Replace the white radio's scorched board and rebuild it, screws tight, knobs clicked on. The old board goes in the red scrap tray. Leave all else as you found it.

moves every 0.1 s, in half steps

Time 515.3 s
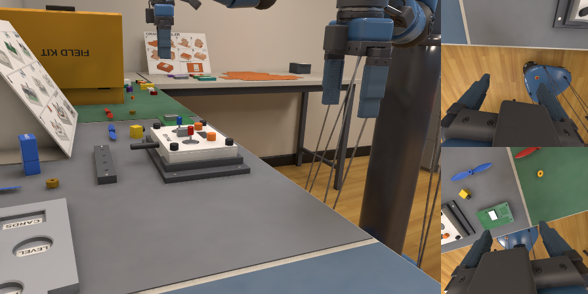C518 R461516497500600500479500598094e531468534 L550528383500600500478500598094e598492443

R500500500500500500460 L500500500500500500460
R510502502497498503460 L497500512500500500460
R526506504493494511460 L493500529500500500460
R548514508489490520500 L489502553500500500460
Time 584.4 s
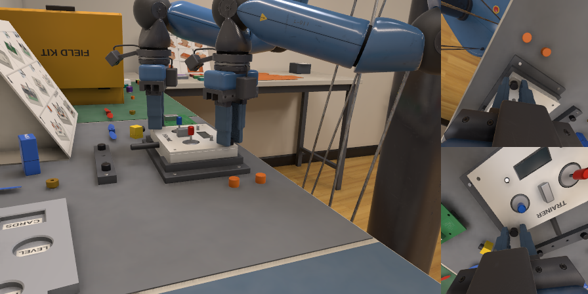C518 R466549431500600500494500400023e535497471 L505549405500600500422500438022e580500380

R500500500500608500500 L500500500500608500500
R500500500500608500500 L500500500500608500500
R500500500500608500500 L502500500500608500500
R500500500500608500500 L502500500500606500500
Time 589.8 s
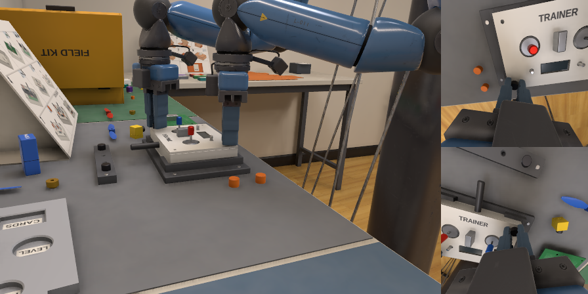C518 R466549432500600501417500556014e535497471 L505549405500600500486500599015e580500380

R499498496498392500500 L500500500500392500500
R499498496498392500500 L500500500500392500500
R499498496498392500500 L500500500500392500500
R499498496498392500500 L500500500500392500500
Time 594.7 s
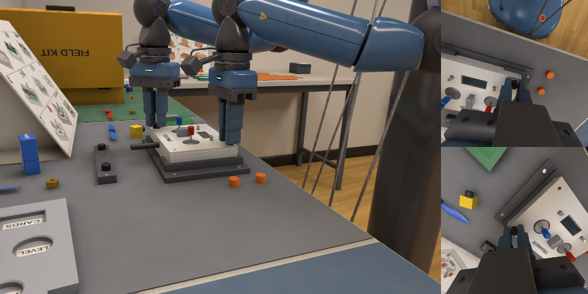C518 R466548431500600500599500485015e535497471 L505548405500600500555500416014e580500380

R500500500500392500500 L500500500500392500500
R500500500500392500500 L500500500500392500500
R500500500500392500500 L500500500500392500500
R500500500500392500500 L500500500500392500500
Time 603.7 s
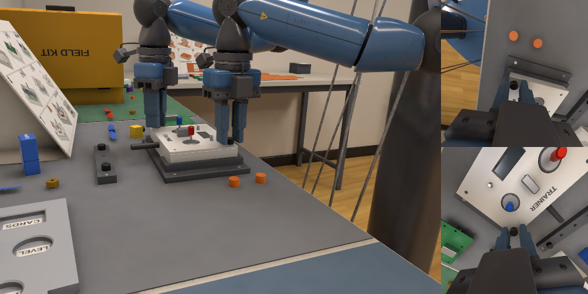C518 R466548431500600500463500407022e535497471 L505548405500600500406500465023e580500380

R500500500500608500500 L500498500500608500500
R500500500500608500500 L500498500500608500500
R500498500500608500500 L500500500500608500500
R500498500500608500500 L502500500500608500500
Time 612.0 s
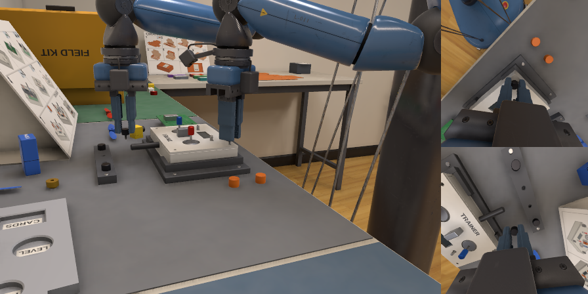C518 R452549417500600501400500496015e519489460 L505547405500600500447500415014e580500381

R474512471500604500500
R474512471500604500500
R474512473500600502500
R479510476500586502500
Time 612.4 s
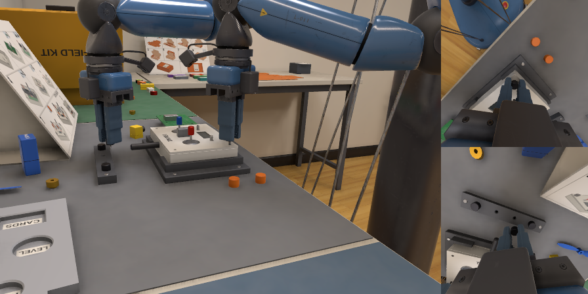C518 R446552410500600501427500568015e512484454 L505547405500600500447500415014e580500381

R484506482498568500500
R492504490498538500500
R497500497
hold
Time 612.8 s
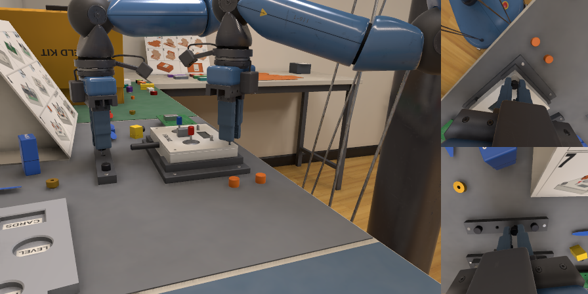C518 R444553407500600500452500588015e509481452 L505547405500600500447500415014e580500381

R500498500500500500500
hold
R502500500
R501504502
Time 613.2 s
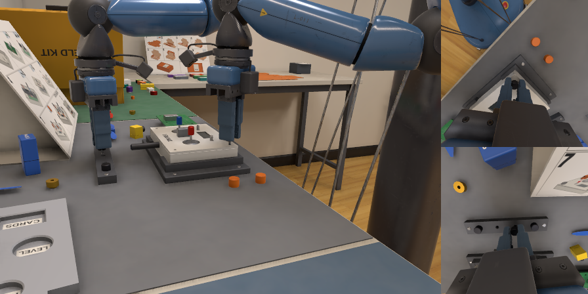C518 R444553407500600500452500588015e509481452 L505547405500600500447500415014e580500381

R499508504
R500510502
R500510500 L500498500
R500512500
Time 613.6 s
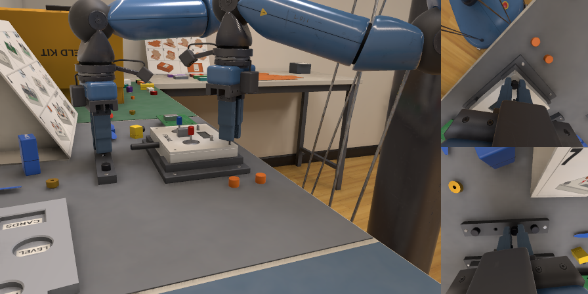C518 R444555408500600500452500588015e509481452 L505547405500600500447500415014e580500380

R500510500
R500506500
hold
hold
R500502500500502500510
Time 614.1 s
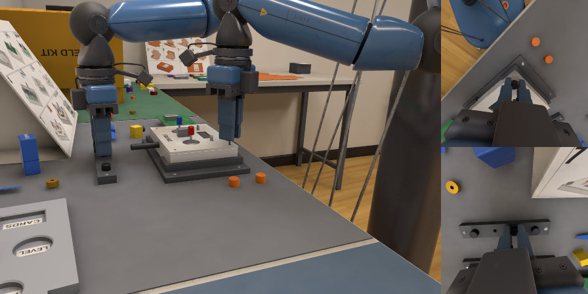C518 R444556408500600500452500588015e509480451 L505546405500600500447500415014e580500381

hold
hold
hold
hold
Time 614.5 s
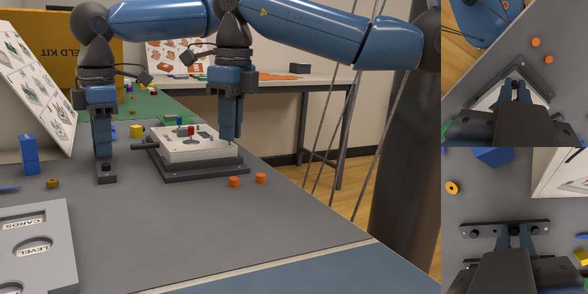C518 R444557408500600500453500588025e509480451 L505547405500600500447500415014e580500381

hold
R500494500
R502480500
R501460502
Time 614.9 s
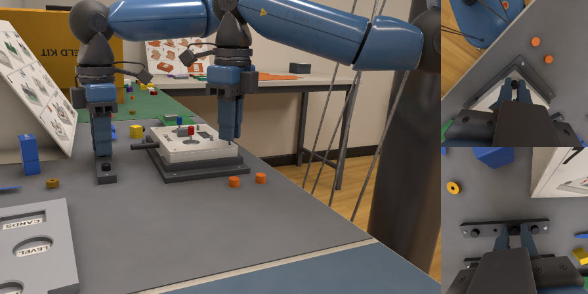C518 R444555408500600500453500588025e509481452 L505547405500600500447500415014e580500381

R505436505
R512420511
R521414522
R534420535502500500500
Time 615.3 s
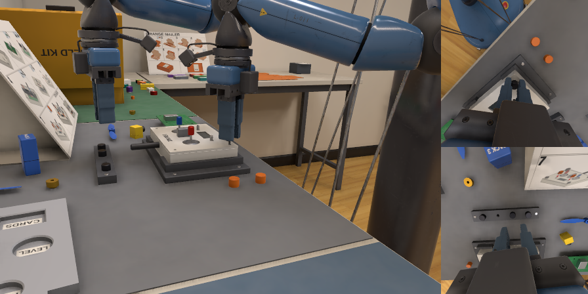C518 R446538410500600500453500588025e513485455 L505547405500600500447500415014e580500381

R547436549499504504500
R559454560498508508500
R565476568498510510500
R569492571498510508500 L502496500
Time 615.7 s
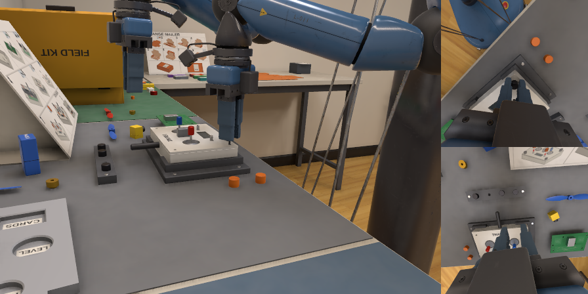C518 R458528423494600498457499590025e527494465 L505547405500600500447500415014e580500381

R570504573498510508500 L500482500
R569512571498508508500 L496466499
R569514571499508506500 L488456499500504500500
R567512570499508506500 L476454498500518500500
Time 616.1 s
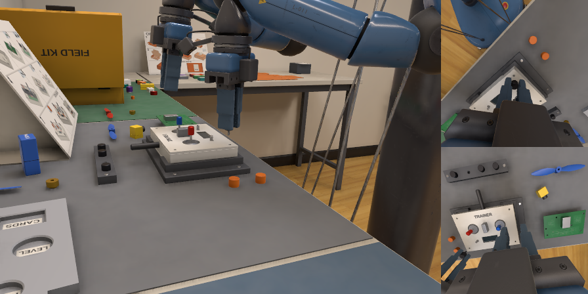C518 R474529439488599497463499593025e546500478 L504540405500600500446500416014e578500381

R567512570498508508500 L462464497500552500500
R567512570498508508500 L450480494500584500500
R569512571496508507500 L438494493500600500500
R567516568496508507500 L430500493500604500500
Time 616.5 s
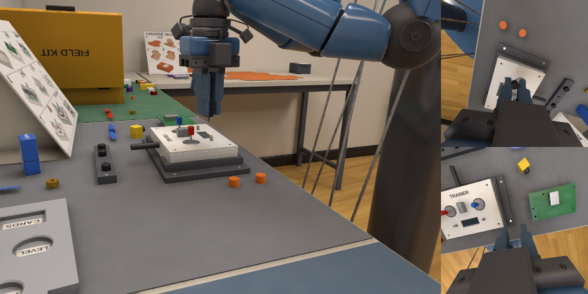C518 R489532455482598495469499595025e569499489 L493535404500600500409500458014e567499384

R564524566496508507500 L428502492500606500500
R559536562498508508500 L428504492500606502500
R546556547 L426504492500606502500
R530566530500502502500 L426502492500606500500
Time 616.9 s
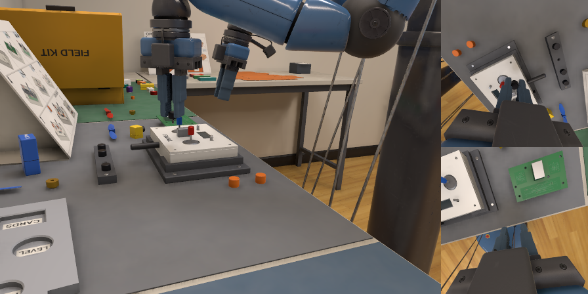C518 R502540468476597494474500597025e592493494 L477536402500600500407500537014e553495386

R515556516 L426504492500606500500
R505540505 L426506492500606500500
R500520500 L430506493501606502500
L435510494501604502500
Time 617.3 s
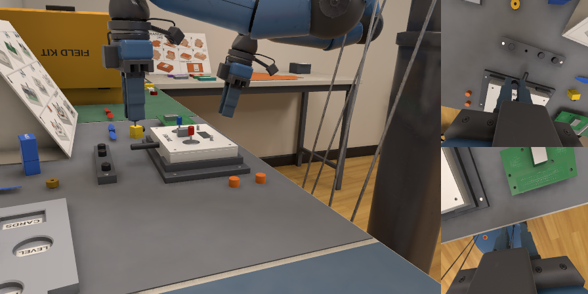C518 R504550470476597494474500597025e595491494 L460537400500600500463500593014e538488387

L448518495500600500500
L458526496500588500500
L464542495500550502500
L472554495500516502500
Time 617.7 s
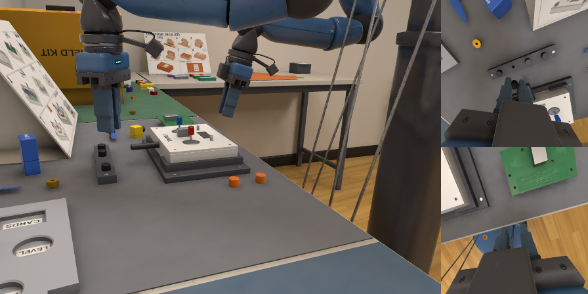C518 R504550470476597494474500597025e595491494 L450544399501600500522500598014e529481387

L484550498
L494538500
L500518500
L502504500
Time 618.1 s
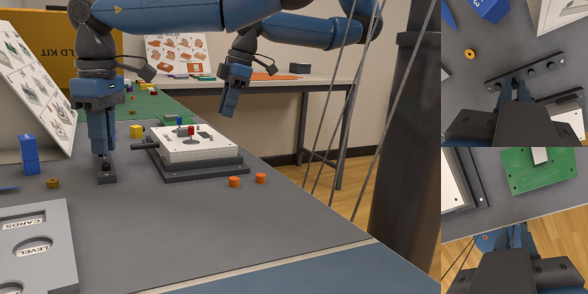C518 R504550470476597494474500597025e595491494 L448552399500600500523500597014e525479388

hold
hold
L500500500
L498504500
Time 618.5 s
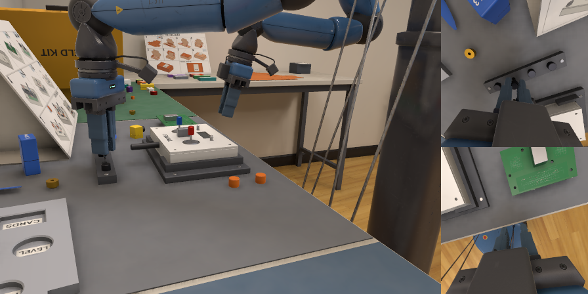C518 R504550470476597494474500597025e595491494 L448553399500600500523500597014e526479388

L499508498
L500510498
L500510500
L500510500
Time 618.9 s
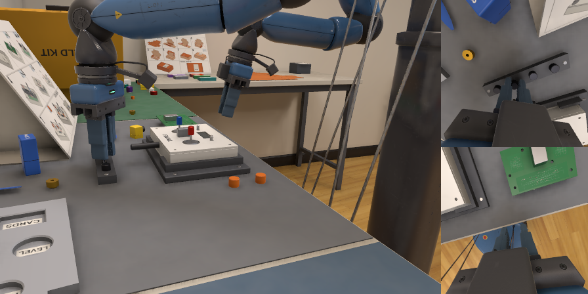C518 R504550470476597494474500597025e595491494 L448555399500600500523500597014e525478388

L500508500
L500508500
L500508500
hold
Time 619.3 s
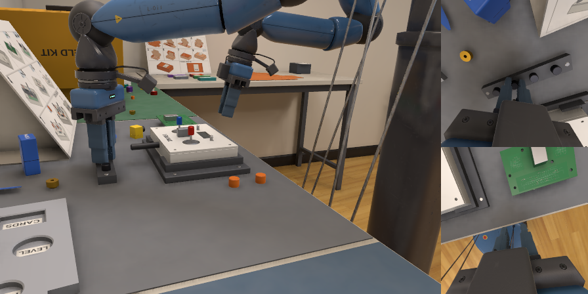C518 R504550470476597494474500597025e595491494 L448557398500600500523500597014e524478388

L500502500
hold
hold
L500502500500500500511
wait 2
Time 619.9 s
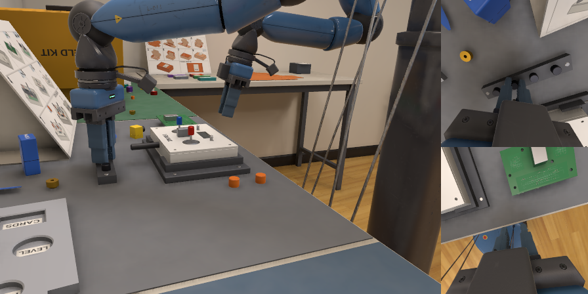C518 R504550470476597494474500597025e595491494 L448557398500600500523500597014e524477388

hold
hold
hold
L502496500
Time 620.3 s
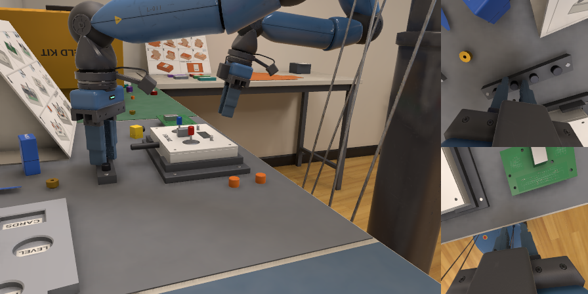C518 R504550470476597494474500597025e595491494 L447557398500600500523500597025e524477388

L502480500
L503464503
L515448508500494500500
L535444517500486500500
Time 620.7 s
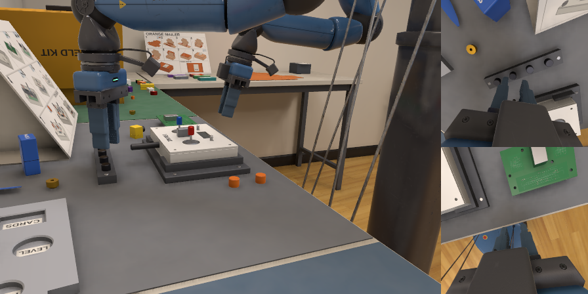C518 R504550470476597494474500597025e595491494 L450548400500600500520500598025e528480388

L558458531500472500500
L577476540500460500500
L587488547500454498500
L589492547500454498500
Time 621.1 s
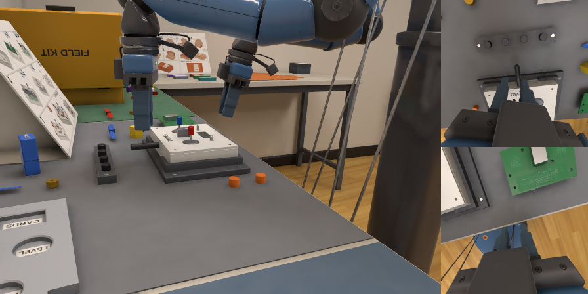C518 R504550470476597494474500597025e595491494 L467543409500600500490500599025e542490389

L584494544500458500500
L575496539500464498500
L555498528500472498500
L535500517500482500500
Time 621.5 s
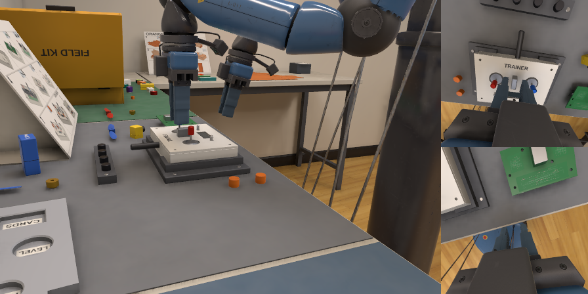C518 R504550470476597494474500597025e595491494 L481542416500600500466500594025e555495390

L516500508500492498500
hold
L500500500
hold
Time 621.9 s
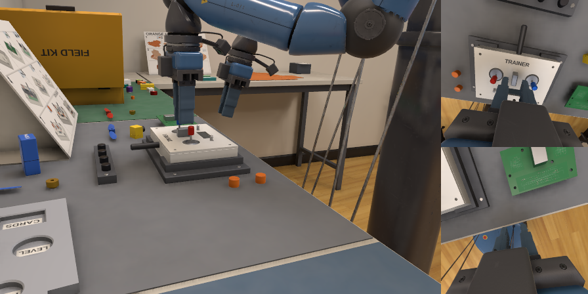C518 R504550470476597494474500597025e595491494 L482542417500600500464500593025e556496390

L500504500
L500516500
L500526500500498502500
L500530498
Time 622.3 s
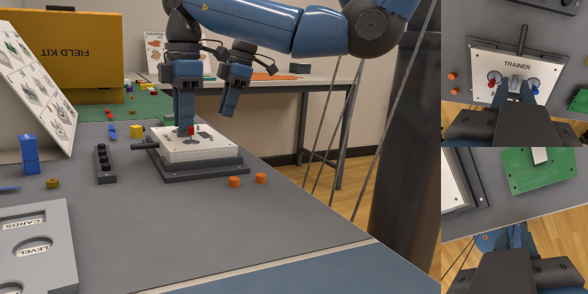C518 R504550470476597494474500597025e595491494 L482545417500600500463500593025e557496389

L500526498500500500500
L500514500
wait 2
L500500500500500500475
L500500500
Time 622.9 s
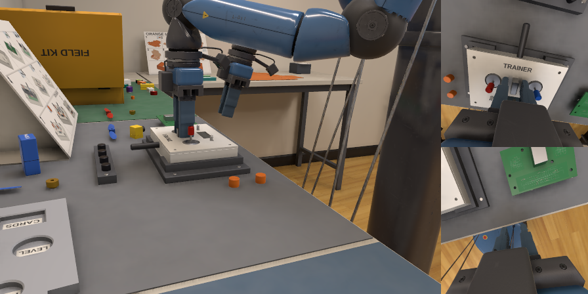C518 R504550470476597494474500597025e595491494 L482549417500600500463500593025e557496389

hold
hold
hold
hold
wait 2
